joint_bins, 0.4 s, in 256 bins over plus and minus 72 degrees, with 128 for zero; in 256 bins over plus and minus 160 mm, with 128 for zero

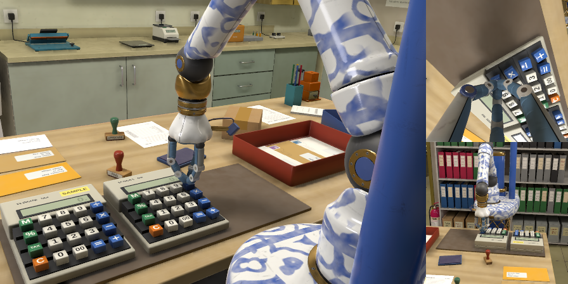R joints -5 32 3 109 -2 39 -116, 497 56 82, 1 1 -100, -56 83 0, 0, tips 0 -6 146, 6 4 146, -6 4 147. Torso joints 531. Base. Camera -241 437 487, 80 -48 -36, -49 -87 6

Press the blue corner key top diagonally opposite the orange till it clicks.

124 125 129 127 128 132 133 0 128 128 128 128 128 128 128 128 128 128 128 128 128
